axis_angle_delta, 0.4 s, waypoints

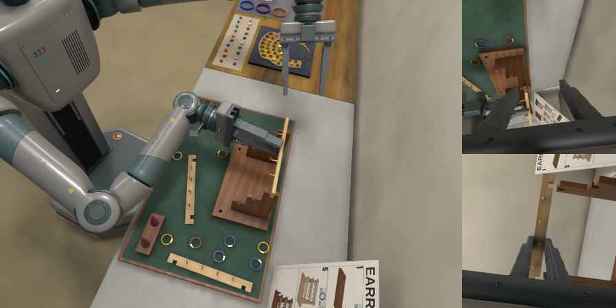R 783 33 221, 100 1 0, 0 0 -100, 23. L 782 195 280, 34 -46 -82, 92 34 20, 82. Base. Camera 826 -407 828, -19 50 -84, 89 45 7

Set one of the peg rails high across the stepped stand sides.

right position: 0.4 0.0 -0.3; rotation: 0.20 -0.05 -0.98 0.9; gripper: 0.0
left position: 0.0 -0.1 0.0; rotation: -0.08 -0.91 -0.41 0.1
